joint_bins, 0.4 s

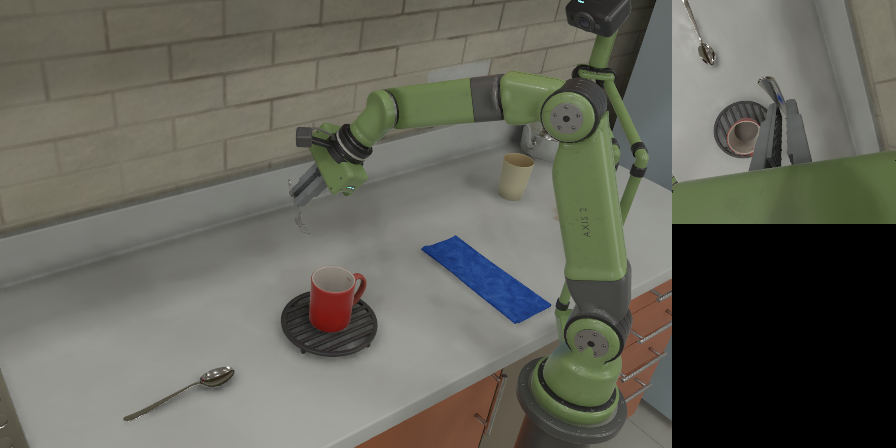R joints 21 17 95 9 41 91, 494 -143 253, 58 -2 -81, 56 -71 42, 8. Camera 299 806 846, 11 -83 -55, -98 -18 8

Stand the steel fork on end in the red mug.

154 103 164 223 127 70 0
